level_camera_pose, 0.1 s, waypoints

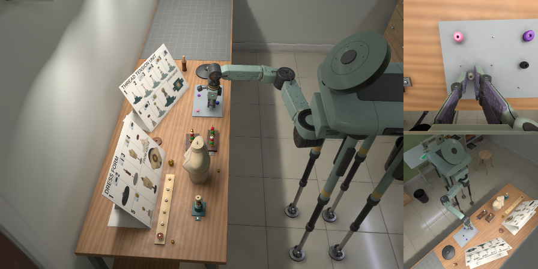R 26 1330 1386, -7 100 1, 9 0 100, 14. Base. Camera 1360, -2 75 66, 100 2 0
R506833596493600501509500600014 B500500500

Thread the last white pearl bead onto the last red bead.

R507816587492600501509499600010
